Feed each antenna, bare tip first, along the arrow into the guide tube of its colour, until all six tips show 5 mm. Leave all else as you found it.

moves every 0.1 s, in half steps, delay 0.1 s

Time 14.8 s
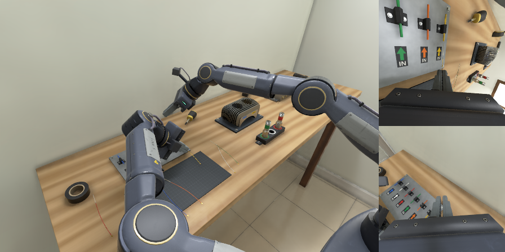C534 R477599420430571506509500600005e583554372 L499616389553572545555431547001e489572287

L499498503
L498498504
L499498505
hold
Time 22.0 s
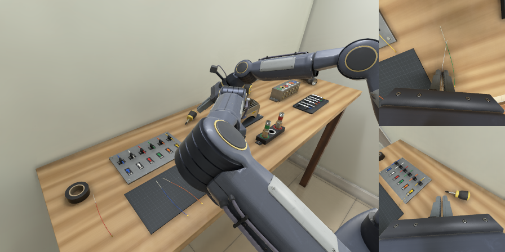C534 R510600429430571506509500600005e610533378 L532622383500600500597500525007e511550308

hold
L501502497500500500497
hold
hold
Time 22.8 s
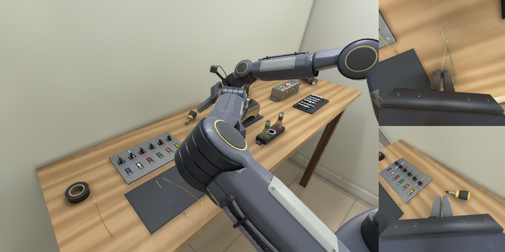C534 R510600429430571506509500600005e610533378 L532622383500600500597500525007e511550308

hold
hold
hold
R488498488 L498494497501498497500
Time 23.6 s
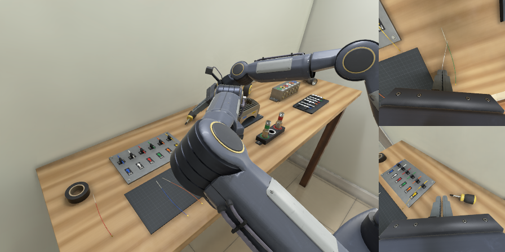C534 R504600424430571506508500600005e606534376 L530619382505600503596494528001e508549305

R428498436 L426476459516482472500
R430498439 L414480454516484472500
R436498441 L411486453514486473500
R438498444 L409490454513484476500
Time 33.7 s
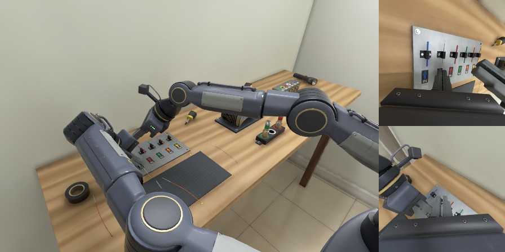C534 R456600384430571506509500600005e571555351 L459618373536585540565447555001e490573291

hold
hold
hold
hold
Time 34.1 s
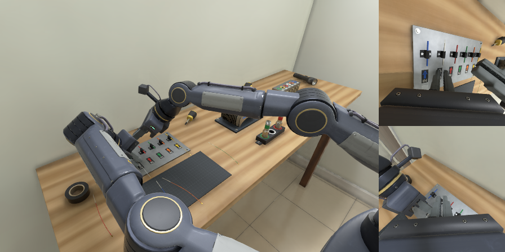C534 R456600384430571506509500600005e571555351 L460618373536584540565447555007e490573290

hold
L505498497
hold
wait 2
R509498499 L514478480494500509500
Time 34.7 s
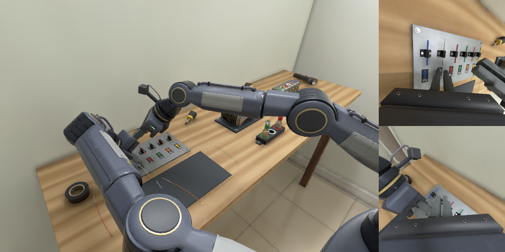C534 R456600384430571506509500600005e571555351 L460618373536584540565447555007e490573290

R515498498 L527460456484502517500
R519496496 L547458434477502521500
R520498498 L563474427474500523500
R521500499 L575488419472500524500
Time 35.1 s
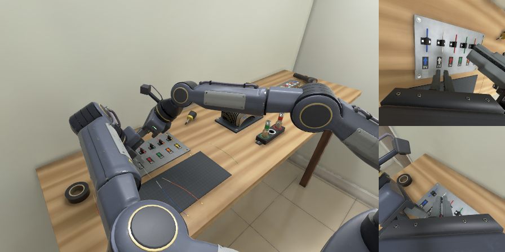C534 R458599383430571506509500600005e573551351 L464612365528591532569458559007e489564280

R520496498 L580500416474502523500
R520498498 L582510420473502521500
R518498499 L576518426473502521500
R516498500 L562520444476502519500
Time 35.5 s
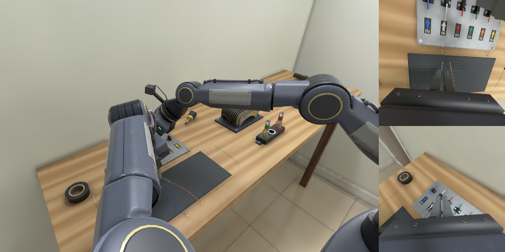C534 R461599383430571506509500600005e575546352 L480612348512598514575482564007e492548264

R512498500 L543520460482500516500
L525512476489500509500
L511504491495500503500
hold
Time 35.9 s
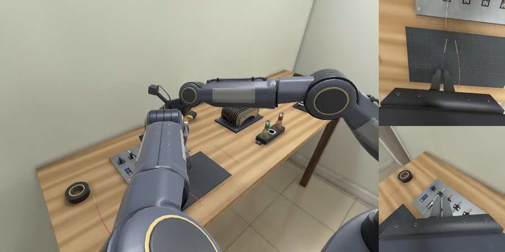C534 R463600383430571506509500600005e577544352 L489616339500600501576499565007e496541262

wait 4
L503498501
hold
hold
L500512500500504500500
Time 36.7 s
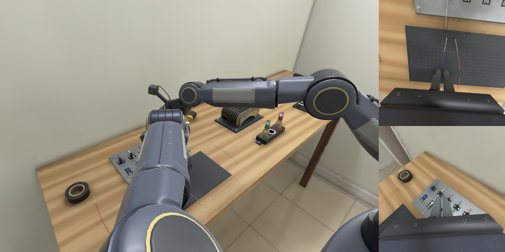C534 R463600383430571506509500600005e577544352 L489616339500600500576500565007e496541263

R503498498 L498526501500506500500
L500528500
L502518499
hold
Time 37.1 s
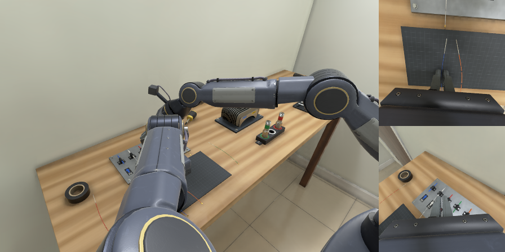C534 R463600383430571506509500600005e577544352 L489620340501600500578500563007e494543263

hold
hold
L502502499500500500497
hold
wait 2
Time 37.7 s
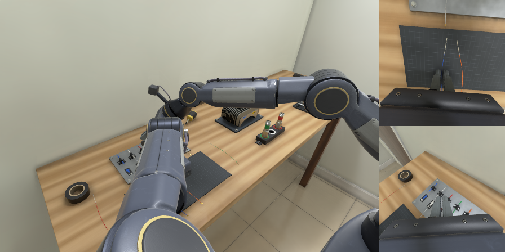C534 R463600383430571506509500600005e577544352 L489621339500600500578500563005e494543263

hold
hold
R501498497 L501492502503500498500
R492498491 L498476504510500489500
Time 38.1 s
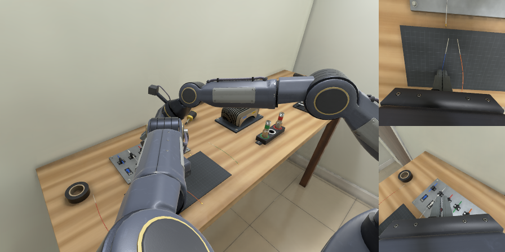C534 R463600383430571506509500600005e577544352 L489621339500600500578500563000e494543263

R488498484 L489464505517500482500
R487498482 L480464505521500478500
R486498485 L473470509524500474500
R487498487 L469480514525500471500
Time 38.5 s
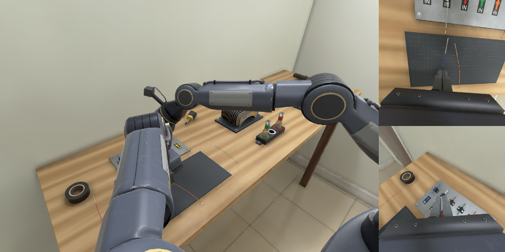C534 R460600380430571506509500600005e575546350 L485615340514598512577482562000e493544258

R486498485 L461486517526500473500
R487498482 L458492519524498474500
R485496483 L452496522524498474500
R487498482 L452502525524500474500
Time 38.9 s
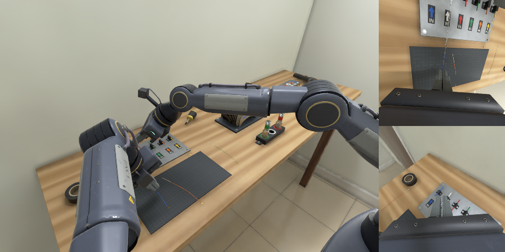C534 R457600377430571506509500600005e573549348 L477612344533590529570456557000e489554255

R486498485 L454508528524500474500
R486498485 L455510534526500473500
R490498487 L461514533520500479500
R495498491 L469514530513500487500
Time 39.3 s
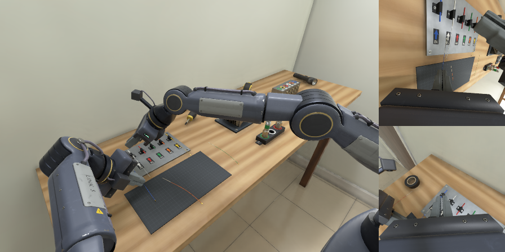C534 R453600374430571506509500600005e570554346 L466614350549576543559435547000e484568260

R499496494 L481510523
L493504511502498499500
hold
hold
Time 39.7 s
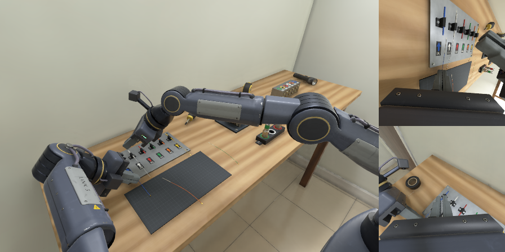C534 R452599373430571506509500600005e569556345 L463616354552572546556431545000e484575267

hold
L502502499499500498500
L502506499498500497500
L502508499496500498500
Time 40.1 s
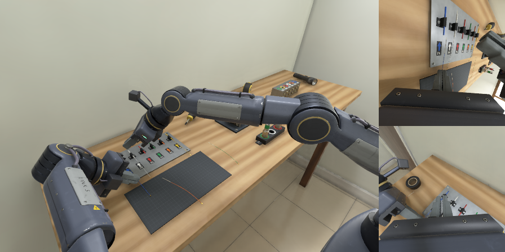C534 R452599373430571506509500600005e569556345 L463617354552572546556430545000e484575267

hold
L503502498
L503500498
hold
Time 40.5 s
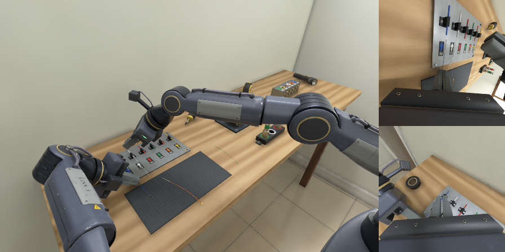C534 R452599373430571506509500600005e569556345 L462618354553572545555431546000e484576268

hold
L501498502
hold
L500498504
L500498504
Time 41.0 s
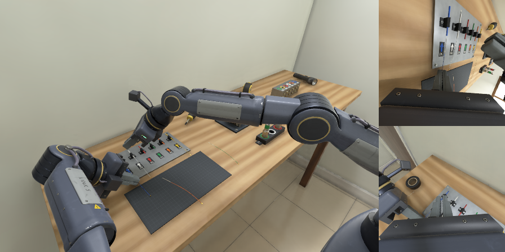C534 R452599373430571506509500600005e569556345 L462618354553572545555431546000e484576269

L499498505
L498498504
L499498503500500500500
hold
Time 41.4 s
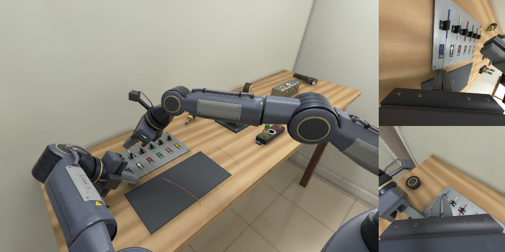C534 R452599373430571506509500600005e569556345 L461618355553572545555431546000e484576271

hold
hold
L499496505497500502500
L493496511494500506500
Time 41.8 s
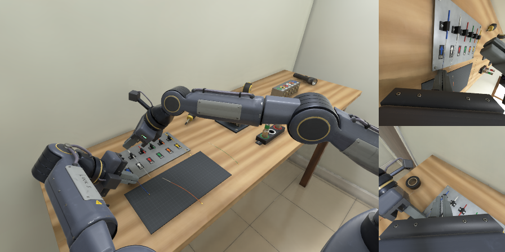C534 R452599373430571506509500600005e569556345 L461618355553572545555431547000e484576272

L489496521496500509500
L483498526497496511500
L479496531498494513500
L476496533499492514500
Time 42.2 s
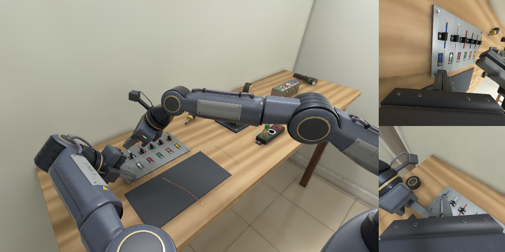C534 R452599373430571506509500600005e569556345 L458618360548576543558436549000e486575278

L478496530502492515500
L483498522501492513500
L491498512
L499496505500498504500
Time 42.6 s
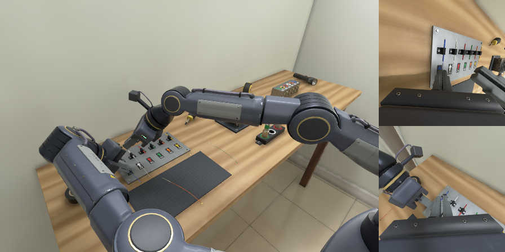C534 R452599373430571506509500600005e569556345 L453618366538580546561441552000e488575284

hold
L503498498
hold
hold
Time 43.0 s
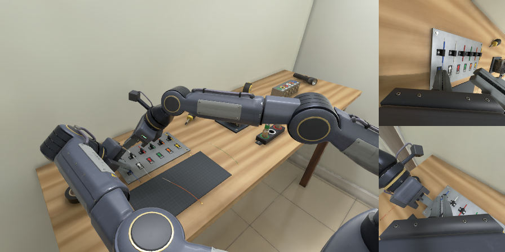C534 R452599373430571506509500600005e569556345 L453618366537581546562441552000e488574285

hold
L503498498500500500508
hold
hold
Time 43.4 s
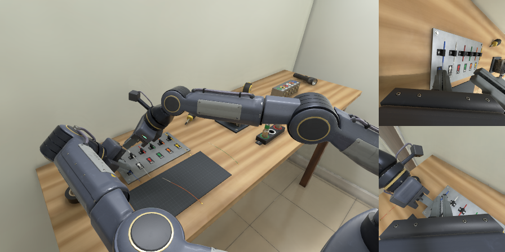C534 R452599373430571506509500600005e569556345 L453618366537580546562441552000e488574284

hold
hold
hold
hold
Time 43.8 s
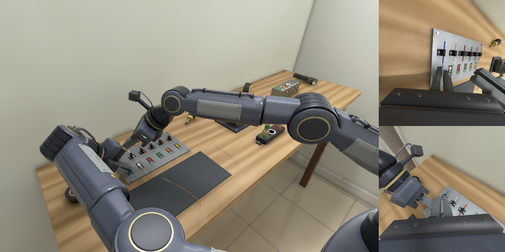C534 R452599373430571506509500600005e569556345 L453618366537580546562441552006e488574284

hold
hold
hold
hold
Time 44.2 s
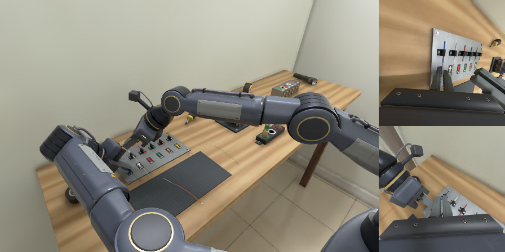C534 R452599373430571506509500600005e569556345 L453618366537580546562441552006e488574284

hold
hold
R510498513 L505482481494500506500
R516498526 L502468461487502513507
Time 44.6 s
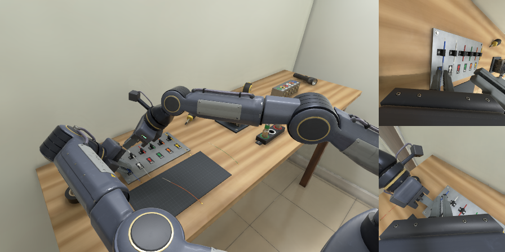C534 R452599373430571506509500600005e569556345 L453618366537581546562442552006e488574284

R519498535 L496464444478504518500
R520498537 L493474434475504520500
R518498538 L488484426474504523500
R518498538 L483492419474504523500
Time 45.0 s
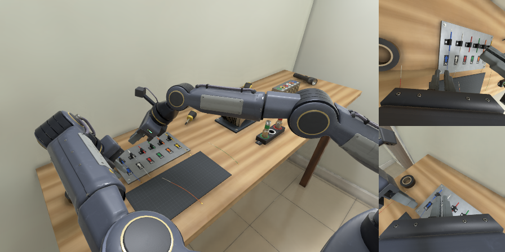C534 R455600380430571506509500600005e570555349 L451612354527591532570459559013e488565277

R519498535 L483502419473504521500
R521498539 L484508423475504520495
R521498539 L484514428474504523500
R518498538 L486518434474502523500
